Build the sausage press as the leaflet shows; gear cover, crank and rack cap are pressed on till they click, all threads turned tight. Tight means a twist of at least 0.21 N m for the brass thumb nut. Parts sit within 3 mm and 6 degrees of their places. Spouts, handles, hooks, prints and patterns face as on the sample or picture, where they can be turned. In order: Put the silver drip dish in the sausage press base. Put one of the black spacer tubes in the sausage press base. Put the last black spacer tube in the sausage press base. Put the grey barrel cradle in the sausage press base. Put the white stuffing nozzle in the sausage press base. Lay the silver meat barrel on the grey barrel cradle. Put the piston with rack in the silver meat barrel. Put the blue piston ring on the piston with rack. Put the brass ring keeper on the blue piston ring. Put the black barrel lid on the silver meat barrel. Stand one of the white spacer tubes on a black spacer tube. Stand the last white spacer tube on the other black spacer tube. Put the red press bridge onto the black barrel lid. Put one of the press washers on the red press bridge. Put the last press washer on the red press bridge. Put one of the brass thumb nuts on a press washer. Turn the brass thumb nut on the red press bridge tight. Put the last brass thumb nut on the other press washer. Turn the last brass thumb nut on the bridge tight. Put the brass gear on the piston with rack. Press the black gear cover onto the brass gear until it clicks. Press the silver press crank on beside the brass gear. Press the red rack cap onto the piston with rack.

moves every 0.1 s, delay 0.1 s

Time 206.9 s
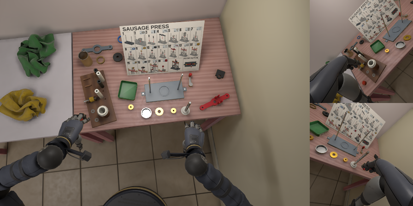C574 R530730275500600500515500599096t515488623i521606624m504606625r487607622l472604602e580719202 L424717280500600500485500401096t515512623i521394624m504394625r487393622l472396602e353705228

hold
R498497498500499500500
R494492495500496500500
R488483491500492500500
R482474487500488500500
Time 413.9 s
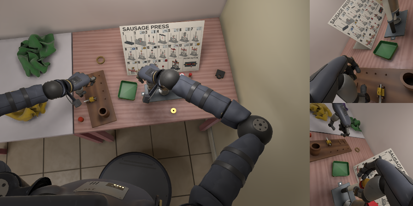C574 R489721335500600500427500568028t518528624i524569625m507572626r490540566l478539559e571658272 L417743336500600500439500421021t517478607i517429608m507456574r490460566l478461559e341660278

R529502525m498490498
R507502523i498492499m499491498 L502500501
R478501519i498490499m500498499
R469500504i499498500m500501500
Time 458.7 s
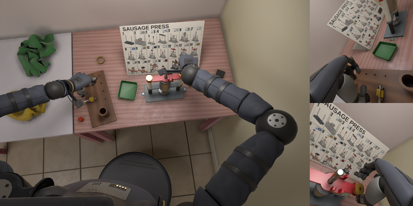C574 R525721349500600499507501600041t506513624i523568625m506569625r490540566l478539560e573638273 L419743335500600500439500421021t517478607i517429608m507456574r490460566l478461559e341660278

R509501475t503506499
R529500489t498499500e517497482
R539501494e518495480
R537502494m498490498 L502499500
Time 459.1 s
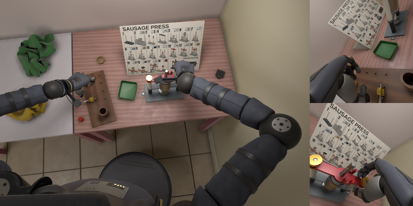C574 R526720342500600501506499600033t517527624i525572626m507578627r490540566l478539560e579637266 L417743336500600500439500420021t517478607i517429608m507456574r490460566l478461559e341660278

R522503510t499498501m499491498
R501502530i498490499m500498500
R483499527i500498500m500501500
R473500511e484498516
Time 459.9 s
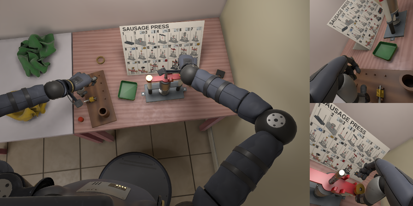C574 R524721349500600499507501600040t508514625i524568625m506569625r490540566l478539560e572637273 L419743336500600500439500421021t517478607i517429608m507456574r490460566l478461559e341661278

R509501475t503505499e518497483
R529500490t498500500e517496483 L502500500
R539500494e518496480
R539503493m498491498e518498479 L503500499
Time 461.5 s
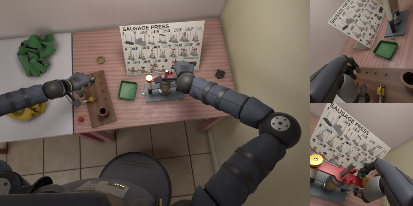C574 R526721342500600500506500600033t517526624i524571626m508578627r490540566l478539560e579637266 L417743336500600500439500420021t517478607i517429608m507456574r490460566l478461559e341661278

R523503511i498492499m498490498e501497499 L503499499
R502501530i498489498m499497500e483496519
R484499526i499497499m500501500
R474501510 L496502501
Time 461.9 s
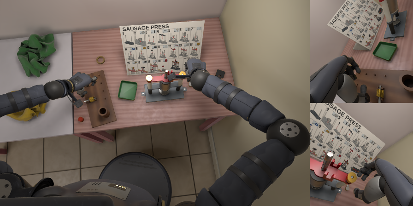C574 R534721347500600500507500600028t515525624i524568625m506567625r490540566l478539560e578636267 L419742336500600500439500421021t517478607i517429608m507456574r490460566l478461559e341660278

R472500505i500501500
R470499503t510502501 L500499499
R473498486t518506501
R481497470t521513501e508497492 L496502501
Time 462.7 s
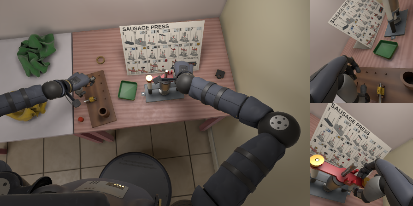C574 R522721342499600500505500600030t519526624i523568625m509573626r490540566l478539560e576636269 L416743336500600500439500420021t517478607i517429608m507456574r490460566l478461559e341661277

R518503502t498499500m498489498e502498498 L505499500
R490502513499500500500i497488499e485498517
R480499515500493500500i499492499m500499500
R485500508500485499500i500494499m500501500 L495502500
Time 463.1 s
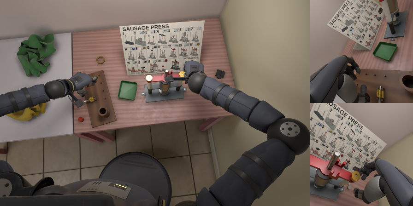C574 R531721343500600500507500600030t515525624i523571625m506568625r490540566l478539560e578636267 L419742336500600500439500421021t517478607i517429608m507456574r490460566l478461559e342660279

R495500502500481500500e503501497
R501500500500481500500i500501500e505503495
R503500499500481501500i500503501 L502499499
R502500499500481501500e505501494 L501500500
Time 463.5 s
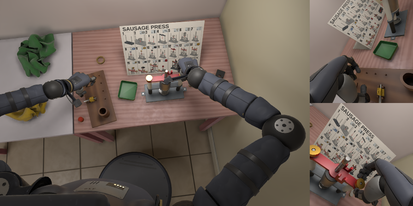C574 R526722345501600499482501598028t515525624i523566625m506569625r490540566l478539560e578636267 L417743336500600500439500421021t517478607i517429608m507456574r490460566l478461559e341660278

R499499501500481500500e504505496
R499499501500482500500
R500499500501489500500
R501500500501496500500
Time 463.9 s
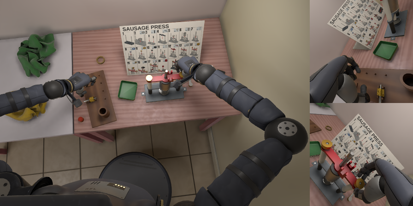C574 R527721345500600499456501590029t515524624i523569625m506569625r490540566l478539560e579637266 L417743336500600500439500421021t517478607i517429608m507456574r490460566l478461559e341660278

hold
R500500500
hold
hold
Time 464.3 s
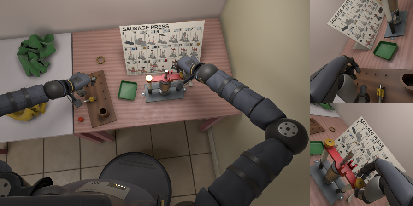C574 R527721346500600500453500588029t515524624i523569625m506569625r490540566l478539560e579637266 L418743336500600500439500421021t517478607i517429608m507456574r490460566l478461559e341660278

R500500499
R500500498
hold
hold
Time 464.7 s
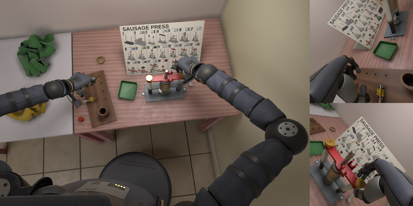C574 R527721345500600500453500588029t515524624i523569625m506569625r490540566l478539560e579637266 L418743336500600500439500421021t517478607i517429608m507456574r490460566l478461559e341660278

hold
Rt500505500i500495500m500495500
R500500500
Ri500494500m500495500
Rt500499500i500494500m500500499
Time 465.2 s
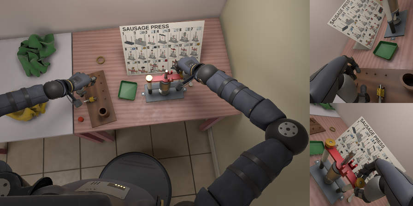C574 R527721345500600500453500588023t515527624i523565626m506566625r490540566l478539560e579637265 L418743336500600500439500421021t517478607i517429608m507456574r490460566l478461559e341660278

Rt501513497i499494498m500494498r500500499l501500499
Rt502527491i498488496m499488495r500500497l501500497
Rt503532487i498486494m499485494
Rt502525491i499489496m500489496r500500497l501500497
Rt502526490i498487495m500488495r500500497l501500497
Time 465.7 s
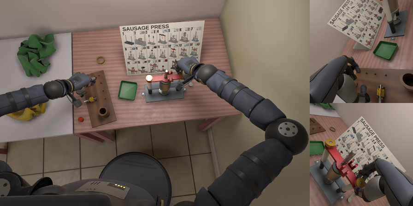C574 R527722345500600500453500588019t516529624i524563625m505564625r490540563l479539557e579637265 L418743336500600500439500421021t517478607i517429608m507456574r490460566l478461559e341660278

Ri498486495m500487495
R499500500499503500500t502528489i497485495m500486494r500500497l500500498
R500500500499510500500t502529489r500500497l500500498
R500500500500515500500t502530488l500500498
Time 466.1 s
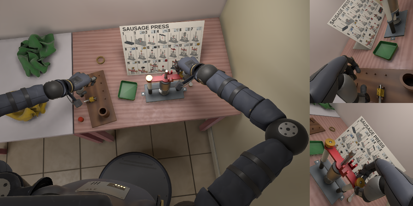C574 R527722345500600499456501590019t516529624i524563625m506564625r491540560l479539554e579637266 L418743336500600500439500421021t517478607i517429608m507456574r490460566l478461559e341660278

R500500500500516500500i498484495m499485494r499501498l500501498
R500500500500516500500t505531487i498485494
R501500500500516500500t507533486i498484494m498483493l500501499e499503501
R501500500500517500500t509535485i497484494m499482492r500501499l500501499
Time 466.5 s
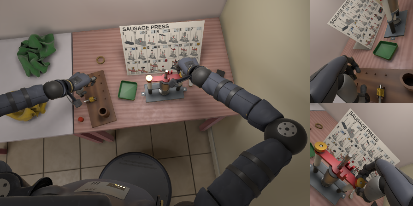C574 R526722345500600499475501597018t512530624i524562625m507564625r490541557l479540552e579638266 L418743336500600500439500421021t517478607i517429608m507456574r490460566l478461559e341660278

R501499501500517499500
R501499501500517499500t511534485i496484494r500502499l500501499 L500499500
R501499500500517500500m498481491
R501499500500517500500t514535484
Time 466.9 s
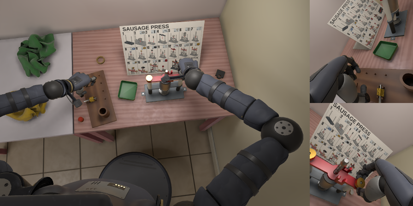C574 R526722345500600500499500600017t509530624i525560625m508564625r490542556l478541551e578640267 L418743336500600500439500421021t517478607i517429608m507456574r490460566l478461559e341661278

R501500500500517500500
R501499500500517500500e493501508
R501499500500517500500t515535484i496484493
R501500500500514500500
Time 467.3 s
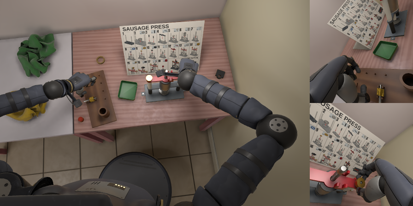C574 R526722345500600500523500597017t509530623i525561625m506565625r490543556l478542551e576642270 L417743336500600500439500421021t517478607i517429608m507456574r490460566l478461559e341660278

R501499500500510499500t516535484
R501499500500508499500
R501499500500507500500t517535484
R501499500500506500500t518536483
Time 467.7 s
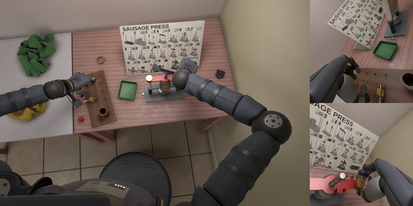C574 R526722345500600500538500593017t509530624i525560625m506565625r490543556l478542551e573642272 L418743336500600500439500421021t517478607i517429608m507456574r490460566l478461559e341660278

R501499500500506500500
R501499500500509500500e495497505
R501499500500513500500t519536483i495482492
R500499500499512500500
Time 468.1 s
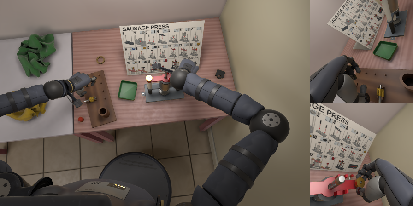C574 R527722345500600500548500588017t511530624i526562625m505563625r490543556l478542551e571642274 L418743336500600500439500421021t517478607i517429608m507456574r490460566l478461559e341660278

R499499500499507500500t518536483i494479492m500484493
Ri495478491m500487494
hold
hold
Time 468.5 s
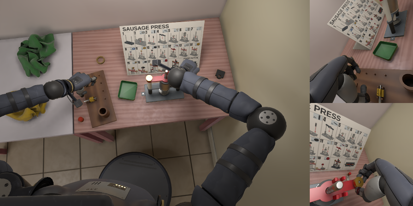C574 R528722345501600499555500583016t513530624i525564626m505559624r490543556l478542551e570643275 L418743336500600500439500421021t517478607i517429608m507456574r490460566l478461559e341660278

R499500500500500500500t517536483m500489495
hold
R498500501i495476490m500492496
hold
Rt510523492i497485495m500496498
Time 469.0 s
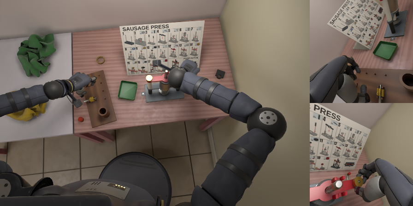C574 R528722344501600500555500583015t515530624i524564626m505556623r490543556l478542551e571643274 L418743336500600500439500421021t517478607i517429608m507456574r490460566l478461559e341660278

Rt500504499i502497499m500502501
Rt498498500i503501500m500505502
Rt498497500i501502500m500506502
Rt500497500i501503500m500506501
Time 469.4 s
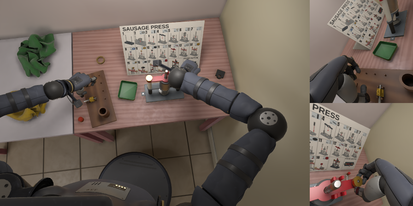C574 R528722344501600500556500583017t514528624i525566626m505556622r490543556l478542551e571643274 L418743336500600500439500421021t517478607i517429608m507456574r490460566l478461559e341660278

Rt501495500i500505500m500508501r500499501l500499501
Rt502490500i499509500m501516501r500497503 L501500500
R500500499m501516501r500498506l501498505
Rt501495500m501509501r500499504l501499504
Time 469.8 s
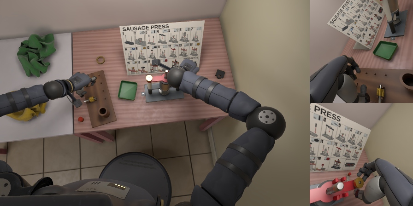C574 R527721345501600500555500583032t514522624i525571626m505567624r490541557l478541552e570643275 L418743336500600500439500421021t517478607i517429608m507456574r490460566l478461559e341660278

Rt500499500r500500503l501498504
R499500500t500501500r500500502l500500504
R498500501r500500502
R497500501r500500502
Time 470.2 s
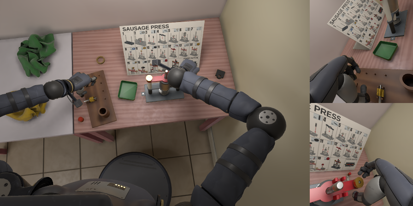C574 R528722345501600500555500583044t515517624i524576626m506576625r490540562l479539557e570643275 L418743336500600500439500421021t517478607i517429608m507456574r490460566l478461559e341660278

Rr500500502
R499499500r500500502l501500501
R500498500r500500502
R500496500
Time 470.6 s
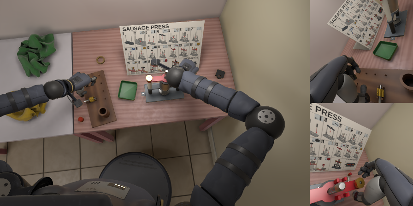C574 R527721345501600499555500583043t515518624i524576626m506576625r490540565l479539559e570643275 L418743336500600500439500421021t517478607i517429608m507456574r490460566l478461559e341660278

R499493500 L499499500
R499491500
R500491500
R500493500
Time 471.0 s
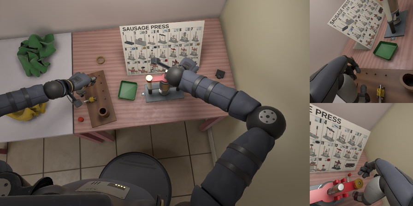C574 R526719345501600500555500583043t515518624i524576626m506576625r490540566l479539560e570642275 L418743336500600500439500421021t517478607i517429608m507456574r490460566l478461559e341660278

R500496500
hold
hold
R500502500500495501500t500502500i500496499m500498500
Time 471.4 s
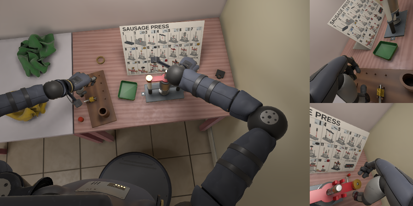C574 R526717345501600499555500583043t515518624i524576626m506576625r490540566l479539560e570641275 L418743336500600500439500421021t517478607i517429608m507456574r490460566l478461559e341660278

R500504499500490501500t500505500i500494499m500495500
R501506499500485500500i500494500
R501507500500482500500t500504500m500495500e509500492
R500507500500481500500t500503500i499499500m500499500e508498492
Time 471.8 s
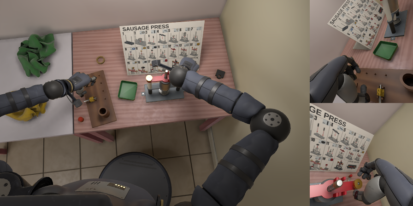C574 R527719345500600499541500591034t515522624i524570625m506571625r490540566l479539560e574641272 L418743336500600500439500421021t517478607i517429608m507456574r490460566l478461559e341660278

R500506500501482500500t501515497i499493498m500493498r500500498l500500498
R500505499500486500500t500504499i500497499m500498499r499500500l500499500
R500503499500490500500t501512497i499493499m500494498r500500498l500500498
R501502501500495500500t499496501i500504501m500503501r500500501l500500501
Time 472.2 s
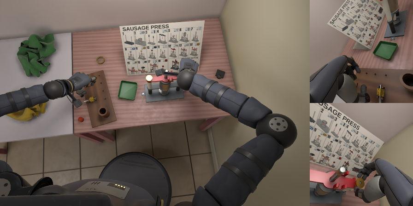C574 R526721345500600500518500598023t516528623i523566624m506567624r490540565l479539559e576641269 L418743336500600500439500421021t517478607i517429608m507456574r490460566l478461559e341660278

Rt499495501m500503502
Rt499494501i501505501m501504502
Rt499497501i501502501m500501501
Rt500505500i500496500m500495500
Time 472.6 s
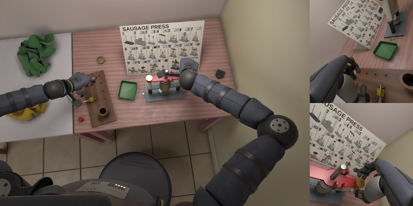C574 R527722345500600500515500599031t515524624i524570625m506570626r490540566l479539560e576641269 L418743336500600500439500421021t517478607i517429608m507456574r490460566l478461559e341660278

Ri500494500m500494500 L500500499
Rt500507500i500493500m500494500
Rt500501500i500494500m500494500
Ri500494499m500499499
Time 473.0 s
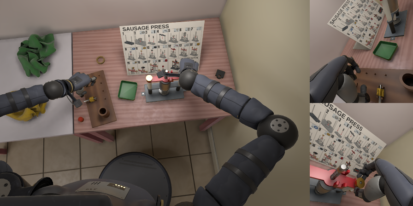C574 R527722345500600500515500599022t515527625i524564626m506565626r490540566l479539560e576641269 L418743336500600500439500421021t517478607i517429608m507456574r490460566l478461559e341660278

Rt502521493i498490496m500490495r500500499l500500499
Rt505541481i497482492m499481490r500500497l500500497
Rt506547475i496479490m499478488l501500497
Rt505539482i497482493m499481491r500500497
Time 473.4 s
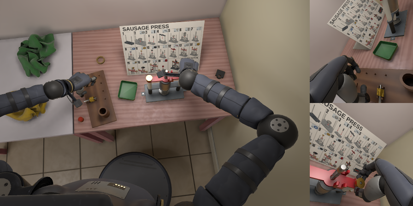C574 R527722345500600500515500599018t515529624i524562625m506563625r490540564l478539558e576641269 L418743336500600500439500421021t517478607i517429608m507456574r490460566l478461559e341660278

R500499500t505537483r500500497l501501498
R500499500500501500500l501500498
R499499500500507500500t505538482r500500497l500500498
R499499500500513500500t505540480i496481492m498480490r500500497l500500498
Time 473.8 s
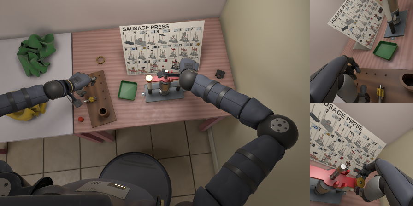C574 R527722345500600500516500599018t515529624i525561625m508563625r490540561l479540555e576641269 L418743336500600500439500421021t517478607i517429608m507456574r490460566l478461559e341660278

R499499500500517500500t506542478i495480491m497478489l500500498
R499499500500518500500t508544476i495479491m497477488r500501498l500501498
R500499500500518500500t511546474i494478490m498475487l500501498e490499510
R501499501501518500500t514548470i494475488m504476487r500501499
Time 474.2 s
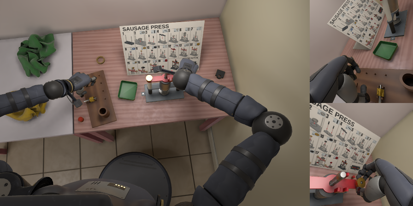C574 R526722345500600499537500593015t510531623i525561625m501562625r490540558l479540553e573643272 L418743336500600500439500421021t517478607i517429608m507456574r490460566l478461559e341660278

R502499501500518500500r500501499l500501499
R500498500500518500500i499471486m503478487l500501499
R498499501500517500500r499501499
R497499502500516500500
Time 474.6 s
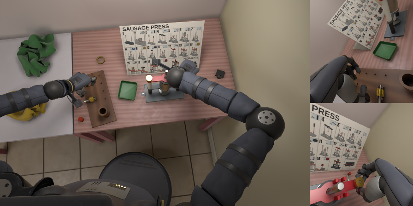C574 R527722345500600500563500578015t509532623i525562625m506562625r490541557l478541551e568644277 L418743336500600500439500421021t517478607i517429608m507456574r490460566l478461559e341661278

R498499500499511500500
R499498500t520547471i496473487m500476487r500502499
R500498499500501500500
Rt522547470m500475486
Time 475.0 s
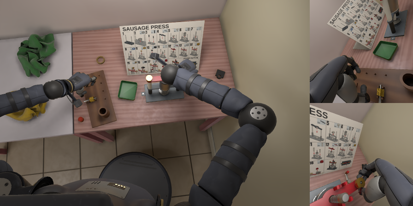C574 R527722345500600500572500570015t505532622i524561625m505562625r490543556l478542551e566645278 L418743336500600500439500421021t517478607i517429608m507456574r490460566l478461559e341661278

hold
Rt518538481i495479491m500481490
Rt506514497i498492498m501493498
R498498501t499499500i499500500m500501500
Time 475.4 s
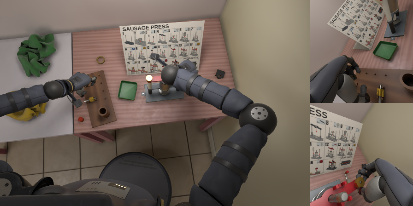C574 R527722345500600500572500570015t507532623i526562625m507562625r490543556l478542551e567645278 L418743336500600500439500421021t517478607i517429608m507456574r490460566l478461559e341661278

Rt499498500i499502500m499502500
Rt500498499i500503499m499503499
Rt501497499i500504499m500503499
Rt506488501i500513500m500512500r500498504l500499504
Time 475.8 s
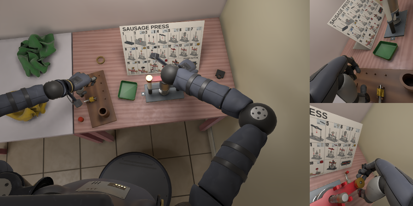C574 R526722345500600500572500570022t505528623i525565625m506566625r490543556l478542551e566645278 L418743336500600500439500421021t517478607i517429608m507456574r490460566l478461559e341661278

Rt507488502i499511501m500514500l500499503
R501501500t507492501i498507500m500508500r500498507l501498506 L501500500
Ri499501500m501500500r500499504l500499503
R501500499t503501500m500497500r500500504l500500503
